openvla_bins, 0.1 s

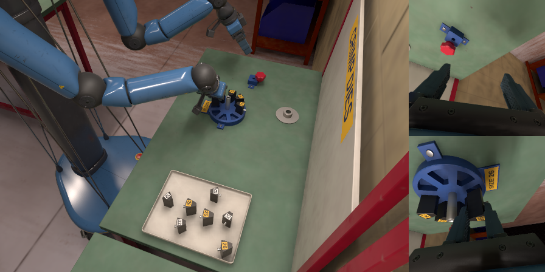R 41 -148 1050, 20 10 98, -94 -26 22, 29. L 158 -368 1142, 52 47 71, -16 -77 62, 94. Camera 800, 0 -63 -78

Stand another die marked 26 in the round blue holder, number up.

128 128 129 128 128 128 0 128 128 128 128 128 128 255
